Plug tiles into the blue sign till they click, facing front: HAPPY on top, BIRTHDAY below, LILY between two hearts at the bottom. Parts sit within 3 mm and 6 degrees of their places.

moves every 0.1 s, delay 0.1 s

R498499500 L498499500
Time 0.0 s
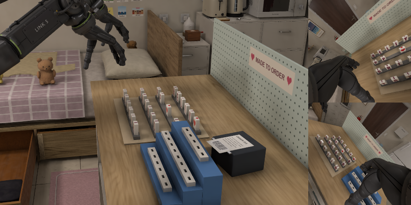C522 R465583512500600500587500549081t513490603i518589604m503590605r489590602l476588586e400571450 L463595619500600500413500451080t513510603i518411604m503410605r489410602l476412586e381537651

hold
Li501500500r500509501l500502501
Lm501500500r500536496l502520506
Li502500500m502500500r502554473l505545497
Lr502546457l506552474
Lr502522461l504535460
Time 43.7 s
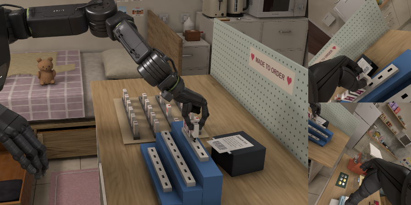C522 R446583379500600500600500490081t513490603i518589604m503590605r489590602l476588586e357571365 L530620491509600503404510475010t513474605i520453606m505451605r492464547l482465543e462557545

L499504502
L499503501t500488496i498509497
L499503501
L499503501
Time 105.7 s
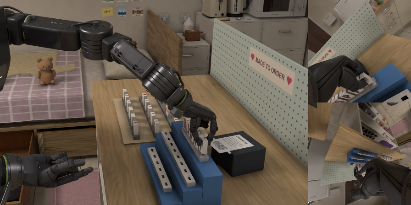C522 R468603408596475513509571570029t512511604i512568605m505537562r491534556l482533550e365556364 L533623473510599504405511470010t513475605i521453606m505451605r491464547l482465543e460569525

hold
hold
hold
hold
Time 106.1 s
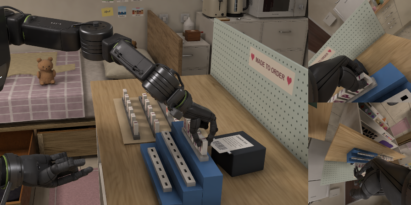C522 R468603408596475513509571570029t512511604i512568605m505537562r491534556l482533550e365556364 L533623473511599504405511470010t513475605i519453606m505451605r491464547l482465543e460570525

L498499502
hold
hold
L499499502
hold
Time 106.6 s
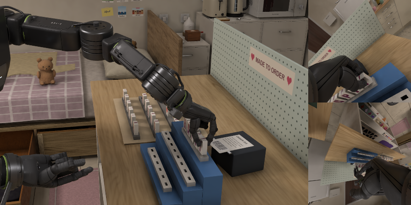C522 R468603408596475513509571570029t512511604i512568605m505537562r491534556l482533550e365556364 L533623473511599504405511470010t513475605i519453606m505451605r491464547l482465543e460570525

Lt503487496m500502499
hold
Lt503482494i498513494m500504498
L498502502t505467485i496520490m500512494r500500501l500500501
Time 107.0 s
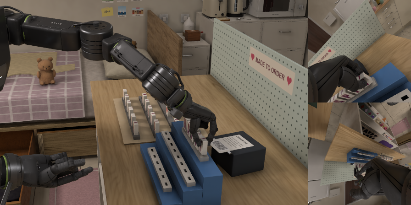C522 R468603408596475513509571570029t512511604i512568605m505537562r491534556l482533550e365556364 L533623474511599504405511470010t513475605i519453606m505451605r491464547l482465543e460570525

L498506502t508454469i494527483m499520488
L499510501t509453466i493528482m498521487
L499513501t509453465i492530481m497521487r500500499
L499516502t509454466l500500499
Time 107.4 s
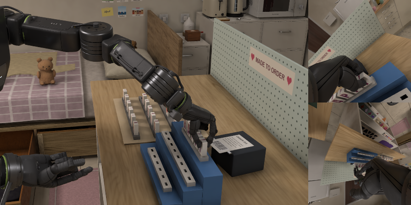C522 R467603408596475513509571570029t512511604i512568605m505537562r491534556l482533550e365556364 L533624473511599504405512470007t512473604i520454606m506452604r491464548l481465544e460571525

L499518502m498522487
L500519502i492528483m497523485
L500516502
L501510502
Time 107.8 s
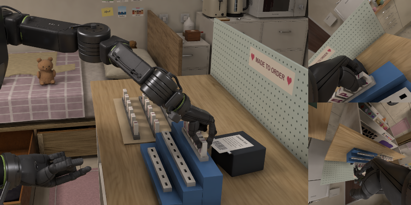C522 R467602408596475513509571570029t512511604i512568605m505537562r491534556l482533550e365556364 L533625473512599504405513470007t513471604i521453606m506451604r491464547l481465543e459572524

L501503502
L501499502
L500496502
hold
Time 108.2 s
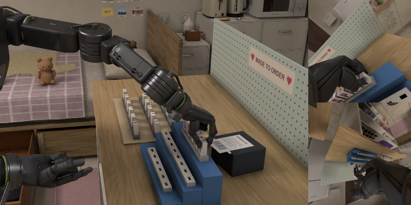C522 R468603408596475513509571570029t512511604i512568605m505537562r491534556l482533550e365556364 L533625473511599504405512470007t513472604i521453606m506451604r491464547l481465543e459571524

hold
hold
Lt506460476i494522489m498518490
L500499502t501485495i498508497m499507497
Lt500501500i500499500m500499500
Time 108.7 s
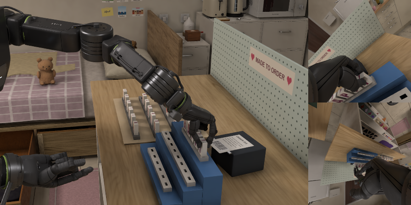C522 R468603408596475513509571570029t512511604i512568605m505537562r491534556l482533550e365556364 L533624473510599504405511470007t513472604i521453606m506451605r491464547l481465543e460571525

Lt500501500
Lt500501500i500498500m500498500
Lt500501500i500498500m500498500
Lt500503499i500493499m500494500r500501501l500500501
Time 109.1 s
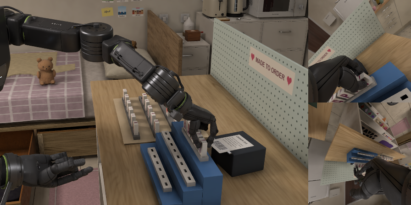C522 R468603408596475513509571570029t512511604i512568605m505537562r491534556l482533550e365556364 L533624474511599504405511470013t512476605i521452606m506450605r491464547l481465543e460571525

Lt500505499i499490499m500492500r500502503
Lm500495500r500501505l501502504
Lt500500501i499497500m500499500l501503504
L496492501t500504500i500495500m500495500r500500502l501501505
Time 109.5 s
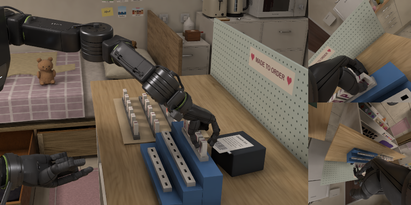C522 R468603408596475513509571570029t512511604i512568605m505537562r491534556l482533550e365556364 L533624474511599504405511470025t512481604i520442605m506443605r491466550l481466545e460571525

L494482502t500505500i500494500m500494500r500500502l501500503
L491475510t500505500l500499502
Re502501500 L489475522r500500502e507475531
L485481538500501499500r500500502l500500501e506466547
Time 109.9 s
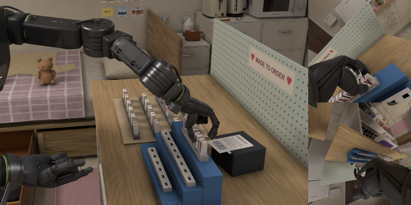C522 R468603408596475513509571570029t512511604i512568605m505537562r491534556l482533550e365556364 L532619475511599504405512470035t512485604i520437605m506437605r491466553l482467549e460568528

L482490554500502499500e504467560
L480497566500502499500e500476569
L480500570500502500500r500500501e494484572
L480500571500502500500e488489572
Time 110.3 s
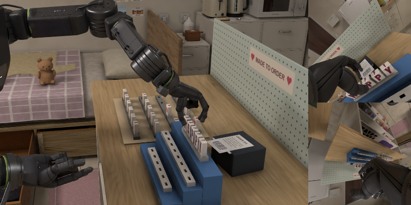C522 R468603408596475513509571570029t512511604i512568605m505537562r491534556l482533550e365556364 L526615492513599504405514472036t512485604i520436605m506437605r491466555l482467550e462558547

L479500571500503499500e483493570
L479500571501503499500e478496568
L480500571501503499500e473497565
L482505571501502499500e469501562
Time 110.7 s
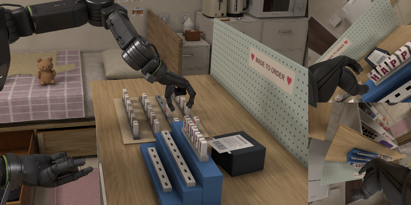C522 R468603408596475513509571570029t512511604i512568605m505537562r491534556l482533550e365556364 L520615516515599504404516476036t512485604i520436605m506437605r491466555l482467550e457555571

L486511570500502499500e466506558
L494521565500502499500e470511546
L502531558500503499500e476517534
L508540547501503499500e484519522
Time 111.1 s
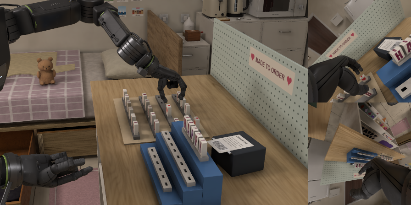C522 R468603409596475513509571570029t512511604i512568605m505537562r491534556l482533550e365556364 L516620539517598503404517478036t512485604i520436605m506437605r491466555l482467550e446556591

L511544537501503499500e493520510
L510541526
L507536516500501498500
L503524509500501498500
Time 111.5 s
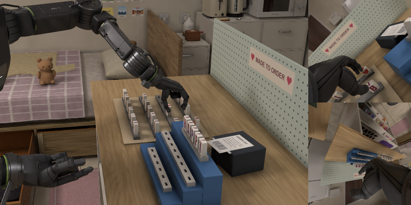C522 R468603409596475513509571570029t512511604i512568605m505537562r491534556l482533550e365556364 L520634551518598504403518482036t512485604i520436605m506437605r491466555l482467550e442563596

hold
L499504501
hold
hold
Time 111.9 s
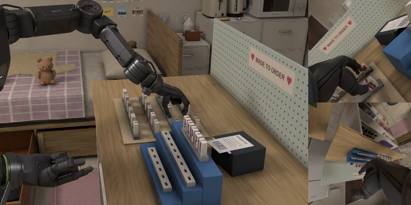C522 R468603409596475513509571570029t512511604i512568605m505537562r491534556l482533550e365556364 L520639552519598503404520482036t512485604i520436605m506437605r491466555l482467550e442566596

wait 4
L500499500
hold
hold
hold
L499506500t500496500i500504500m499503500
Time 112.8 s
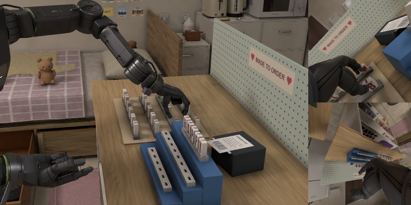C522 R468603409596475513509571570029t512511604i512568605m505537562r491534556l482533550e365556364 L520639552519598503404520482036t512485604i520436605m506437605r491466555l482467550e442566596

L499513500t500495500i500505500m499504500
L499517500t500495500
L499517500t500496500i500504500m500504500
L499514500t500496500i500504500m500504500
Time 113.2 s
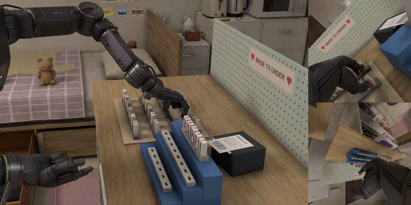C522 R468603409596475513509571570029t512511604i512568605m505537562r491534556l482533550e365556364 L520643552519598503404520482027t512481604i520441605m505441605r491466555l482467550e443568595

L499509500t500496500i500504500m500504500
L499505501t500496500i500504500m500504500
Lt500496500i500504500m500504500
Lt500496500i500504500m500504500
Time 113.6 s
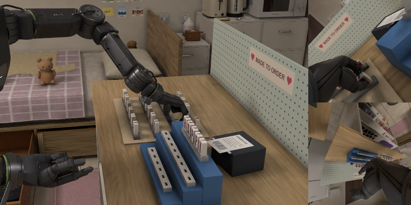C522 R468603409596475513509571570029t512511604i512568605m505537562r491534556l482533550e365556364 L520646552519598504404520482018t513477605i520446605m505445605r491466555l482467550e443570594

Lt500496500i500505500m500504500
Lt500495500i500505500m500504500
Lt500500499i500505500m500504500
Lt500498499i499501500m501500500
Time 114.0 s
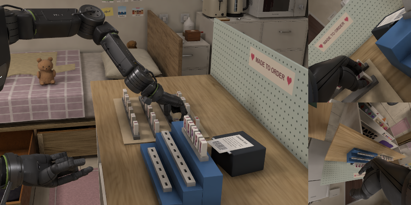C522 R468603409596475513509571570029t512511604i512568605m505537562r491534556l482533550e365556364 L520646552519598504404520482012t513474605i520450606m505449605r491466555l482467550e443571594

Lt501493498i499503499m500501499r500500499
L499495500t501487496i499503498m500503498r500500498l500500498
L499486500t501486496i499505498m499505498l501500498e500489501
L498475499500500501500i499506498r500500498e498486503
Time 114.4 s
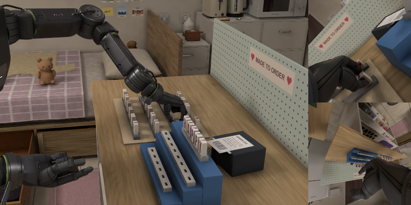C522 R468603409596475513509571570029t512511604i512568605m505537562r491534556l482533550e365556364 L520646552519598503404520482010t513473604i520450605m505449605r491466554l482467549e443570594

L497465497r500500498l501499498e497481505
L492461491500499502500t501489497r500500498e496481504
L486461482r500500498l500500498e498481502
L478467471499499502500e502485497
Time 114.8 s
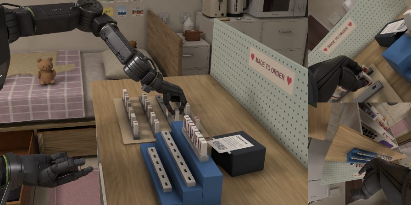C522 R468603409596475513509571570029t512511604i512568605m505537562r491534556l482533550e365555364 L519634550518598503403518482010t512472604i520450605m505449605r492466552l482466547e442565596

L471475461r500500498l500500498e507488491
L469483453500499502500e513489484
L471488449500499503500
L481494451r500499498l500499498
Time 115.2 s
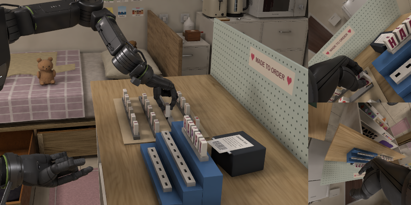C522 R468603409596475513509571570029t512511604i512568605m505537562r491534556l482533550e365556364 L510626537516599503403516481010t512472604i520450605m505450605r492466550l482466545e444560594

L493500457
L504504467499500502500
L510505477
L510504486r500499499
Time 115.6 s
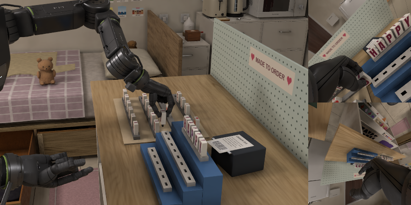C522 R468603408596475513509571570029t512511604i512568605m505537562r491534556l482533550e365556364 L508626522514599503403514480010t512472604i520450605m505450605r492465548l482465543e451560584

hold
L502500498
hold
hold
hold
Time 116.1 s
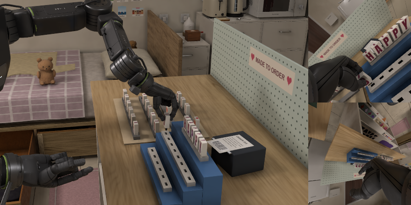C522 R468603408596475513509571570029t512511604i512568605m505537562r491534556l482533550e365556364 L511627520513599503403513480010t512472604i520450605m505450605r492464547l482465543e453561580

hold
hold
L499500502
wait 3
L498501499501498498500
L497504498502497496500e504499492
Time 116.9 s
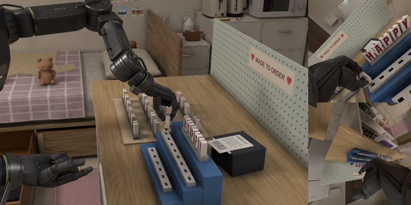C522 R468603408596475513509571570029t512511604i512568605m505537562r491534556l482533550e365556364 L511627520513599503403513480010t512472604i520450605m505450605r492464547l482465543e453561580

L497505498502497496500e504500492
L498505499
L498504500
L499504501
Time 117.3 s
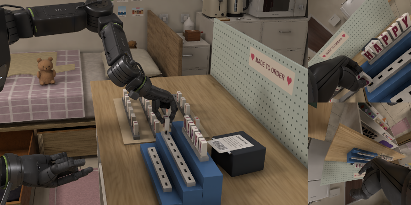C522 R468603408596475513509571570029t512511604i512568605m505537562r491534556l482533550e365556364 L510629519517598505404517477010t512472604i520450605m505450605r492464547l482465543e454561578

L499504501
L499504501
L499504501
L499504501
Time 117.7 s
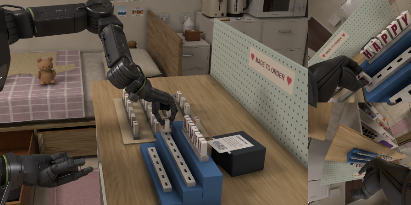C522 R468603408596475513509571570029t512511604i512568605m505537562r491534556l482533550e365556364 L510631519517598505404518477010t512472604i520450605m505450605r492464547l482465543e454562578

hold
hold
hold
Lt502489497
Lm500506497
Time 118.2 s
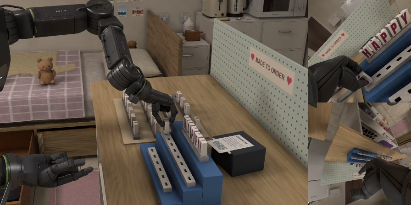C522 R468603408596475513509571570029t512511604i512568605m505537562r491534556l482533550e365556364 L510632519517598505404517477010t512472604i520450605m505450605r492464547l482465543e455563577

hold
L499501501t503477490i498512495m500511494r500500501l500500501
L499505501t505462478i496521490m499518490
L499509501t508455467i495525486m499523486
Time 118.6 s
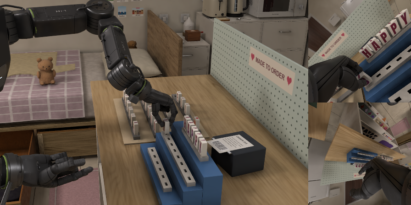C522 R468603408596475513509571570029t512511604i512568605m505537562r491534556l482533550e365556364 L510632519517598505404518477009t513472604i520451605m505450604r492464547l482465543e455563577

L499512501m498523485r500500499
L499514501t508455467i495526485m498524485l500500499
L499517501t508456468
L500518502t509456467i495526486m498524486
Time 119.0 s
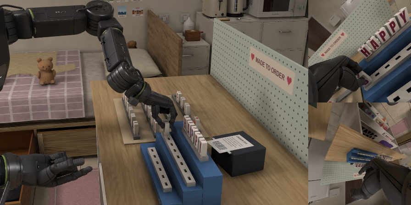C522 R467603408596475513509571570029t512511604i512568605m505537562r491534556l482533550e365556364 L510633519518598505404518477007t512470603i520451605m505450604r492464548l482465544e455564577

L500517502
L500513502
L500506502
L500501502
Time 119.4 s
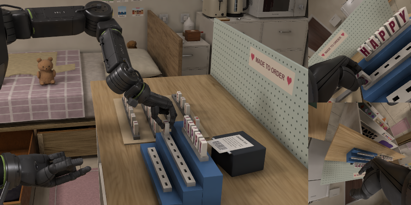C522 R467603408596475513509571570029t512511604i512568605m505537562r491534556l482533550e365556364 L510634519518598505404519477007t512469603i520450605m506449605r492464547l481465543e455565577

L500497502
L500496501e500494500
hold
hold
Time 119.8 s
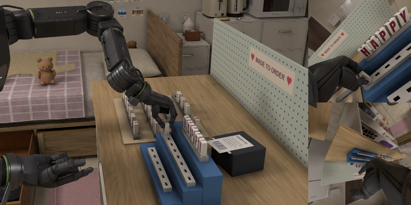C522 R468603408596475513509571570029t512511604i512568605m505537562r491534556l482533550e365556364 L510633519517598505404517477007t513470604i520451605m506450605r492464547l481465543e455564577

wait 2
L499498501t506462477i496520491m498518490
L499499501t501486495i499507498m499507497
Lt500501500i500499500m500499500
hold
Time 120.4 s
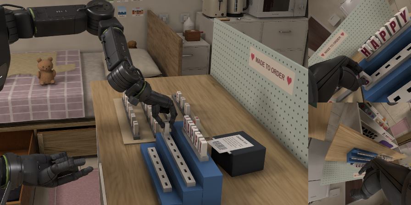C522 R468603408596475513509571570029t512511604i512568605m505537562r491534556l482533550e365556364 L510633519517598505404518477008t513471604i521450606m506450605r492464547l481465543e455563577

Lt500501500i499498500m500498500
L499500501t500501499i499498499m500498499
Lt500505499i499494499m500495499r500500501l500500501
Lt500507500i500493500m500494500r500502503
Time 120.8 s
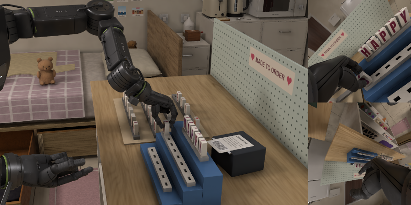C522 R468603408596475513509571570029t512511604i512568605m505537562r491534556l482533550e365556364 L510633519517598505404518477013t513474604i520448606m506447605r492464547l481465543e455563577

Lt500505500i500495500m500496500r500501505l501502504
L498495501t500505501i500495501m499495501r500501503l500501503
L496486501t500506501i500494500m499494500r500500502l501501505
L497479505r500500502
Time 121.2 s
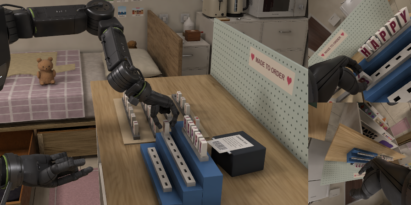C522 R468603408596475513509571570029t512511604i512568605m505537562r491534556l482533550e365556364 L510633519517598505404518477025t513480604i520442605m506442605r492466551l482467546e455563577

L499478513l501501503
L505484527500501500500l500500501
L511493541r500500502l500500501e484495527
L517500553500501499500e479498533
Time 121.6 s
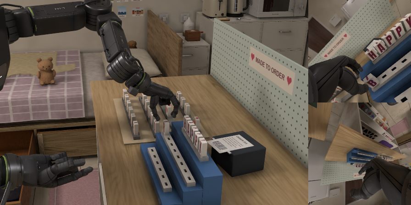C522 R468603408596475513509571570029t512511604i512568605m505537562r491534556l482533550e365556364 L510626523517598505404518478035t512485605i520436605m505437605r492466553l482467549e452560582

L520505560500501499500e478501532
L521508563r500500501e476504532
L521508563499501499500e478503527
L521508563
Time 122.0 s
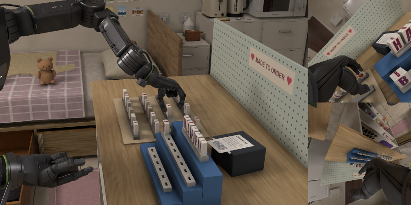C522 R468603409596475513509571570029t512511604i512568605m505537562r491534556l482533550e365556364 L517627542517598505404518479036t512485605i520436605m505437605r492466555l482467550e445560593

L521508563500501499500
L521509562500501499500
L521509562
L519511558500501499500e492505507
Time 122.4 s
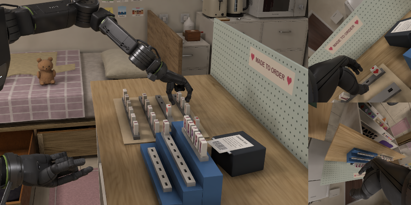C522 R468603409596475513509571570029t512511604i512568605m505537562r491534556l482533550e365556364 L524630563518598504404518480036t512485605i520436605m505437605r492466555l482467550e438562600

L517513552e498504502
L514515542500501499500
L510517530
L506514518
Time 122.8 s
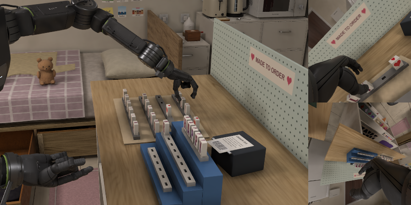C522 R468603409596475513509571570029t512511604i512568605m505537562r491534556l482533550e365556364 L530635581518598503403518481036t512485605i520436605m505437605r492466555l482467550e436564602

L502509509
hold
hold
hold
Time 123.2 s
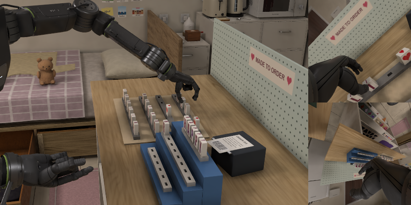C522 R468603409596475513509571570029t512511604i512568605m505537562r491534556l482533550e365556364 L532639586519598503404519482036t512485605i520436605m505437605r492466555l482467550e437566601

hold
hold
hold
L499499499
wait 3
L499506500t500496500i500503500m500502500
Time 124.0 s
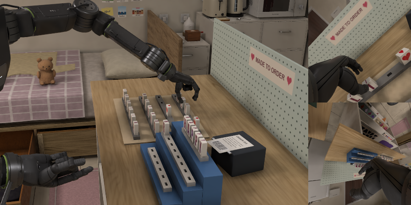C522 R468603409596475513509571570029t512511604i512568605m505537562r491534556l482533550e365556364 L532639586519598503404519482036t512485605i520436605m505437605r492466555l482467550e437566601

L498512500500501500500t500494500i500505500m500505500
L498517500
L498517501t500495500i500505500m500505500
L499514501t500495500i500505500m500505500
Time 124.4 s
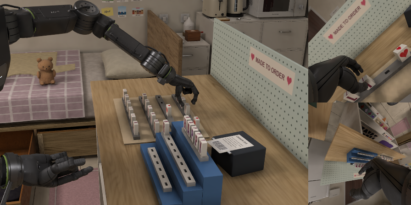C522 R468603409596475513509571570029t512511604i512568605m505537562r491534556l482533550e365556364 L532643585519598503403519482026t513480605i520441605m505441605r492466555l482467550e438568600

L499509501t500495500i500505500
L499504500t500495500i500505500m500505500
Lt500495500i500505500m500505500
Lt500495500i500505500
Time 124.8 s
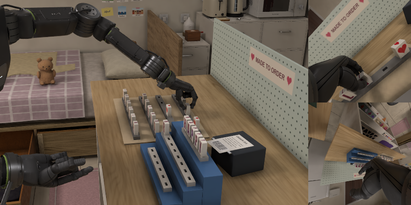C522 R468603409596475513509571570029t512511604i512568605m505537562r491534556l482533550e365556364 L532646586519598503403519483015t513474605i520447605m505446605r492466555l482467550e439570600

Lt500494500i500505500m500505500
Lt500497499i500501500m500501500
Lt501492497i499503498m500502498r500500499l500500499
Lt501488495i499505497m500504497r500500497l500500498
Lt501486495m500505497l501500498
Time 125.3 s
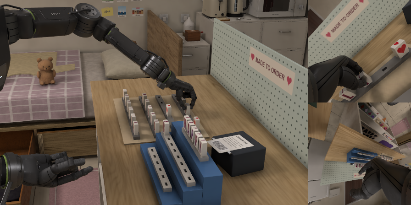C522 R468603409596475513509571570029t512511604i512568605m505537562r491534556l482533550e365556364 L532646586519598503403519482011t513473605i520449606m505449605r492466555l482467550e438570600

L499494500t501488496i499506498l501500498
L499486500r500500498l501500498
L499475499r500500498
L498464496r500500498l500500498e495481506
